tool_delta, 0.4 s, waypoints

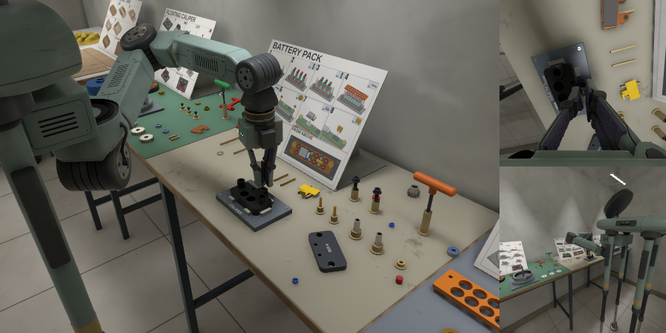R 2 505 784, 0 100 0, 93 0 36, 9. Base. Camera 572, -3 52 86, 100 5 0

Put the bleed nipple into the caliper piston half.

R500500510500501500497 B500500500
